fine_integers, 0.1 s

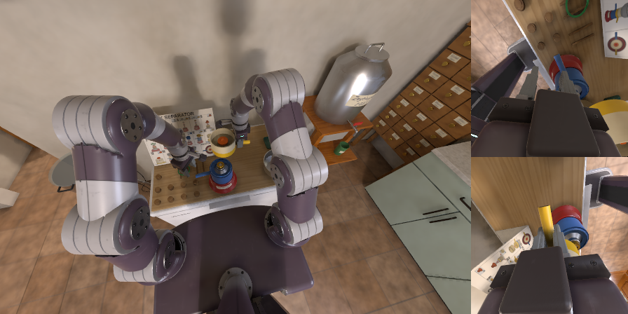R 466 -134 271, -2 0 -100, -100 0 2, 18. L 382 116 255, 0 0 -100, 80 -60 0, 44. Base. Camera 10 -15 886, 52 -12 -84, -22 -98 0
46596,-13400,27081,22091,-22171,-194,1783,38189,11615,25510,-28066,-14057,-70,4393,0,0,0

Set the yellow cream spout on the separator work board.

51295,-15650,25656,22134,-22219,-81,141,39182,8349,24608,-25923,-17886,-65,4393,6,-10,-3
